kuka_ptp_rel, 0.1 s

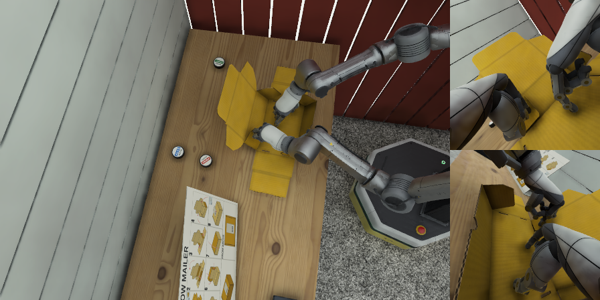R joints 63 -2 -58 39 68 -45 -26, 712 154 17, 0 0 -100, 39 92 0, 48, tips 12 7 133, 16 95 134, 7 47 80, -11 43 71. L joints 21 13 -8 81 9 -36 7, 765 275 48, 44 -5 -89, -89 12 -45, 0, tips 22 -47 87, 19 -51 134, 7 -47 80, -11 -44 71. Torso joints 781. Base. Camera 570 771 1388, 21 -27 -94, -89 -44 -7

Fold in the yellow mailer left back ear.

R: PTP_REL {A1 0.01, A2 -0.01, A3 0.01, A4 -0.04, A5 0.04, A6 0.01, A7 -0.05}
R: GRIP(32.1)
R: SET_index({index_x 0.2, index_y -1.2, index_z -0.1})
L: PTP_REL {A1 -0.60, A2 0.86, A3 0.08, A4 2.62, A5 0.52, A6 -1.91, A7 0.29}
